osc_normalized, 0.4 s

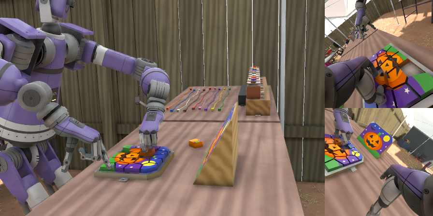R 382 -402 938, 0 0 -100, 95 31 0, 70, tips 15 -12 123, 15 102 125, 7 44 74, -10 40 66. L 446 -86 873, 0 0 -100, 2 100 0, 19, tips 17 -23 107, 17 -68 108, 6 -44 63, -10 -42 56. Base. Camera 801 -1162 1252, -26 94 -20, 97 26 -6

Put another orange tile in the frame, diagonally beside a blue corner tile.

[0.000, 0.000, 0.000, 0.000, 0.000, 0.000, -0.47, 0.000, 0.000, 0.000, 0.000, 0.000, 0.000, 0.000, 0.000, 0.000, 0.000, 0.000, 0.000, -0.001, 0.005, -0.034, 0.000, 0.000, 0.000, 0.63, -0.003, 0.070, 0.024, -0.010, -0.076, 0.026, 0.000, 0.000, 0.000, 0.000, 0.005, 0.000, 0.000, 0.000, 0.000]
